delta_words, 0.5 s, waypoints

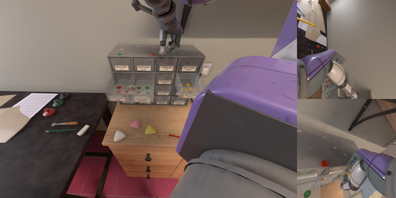R 83 145 453, 2 100 2, 65 -3 76, 17, tips 17 24 107, 17 69 108, 6 44 74, -10 40 66. L -243 -101 56, 45 -10 89, 82 -34 -46, 96, tips 15 12 123, 21 -106 124, 4 -106 125, -13 -107 122. Camera 497, 0 67 74, 100 0 0

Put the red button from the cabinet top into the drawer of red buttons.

R left 62 down 5 away 34 ccw 1 open 1t500500500i500500500m500500500r500500500 L right 0 tipaway 0
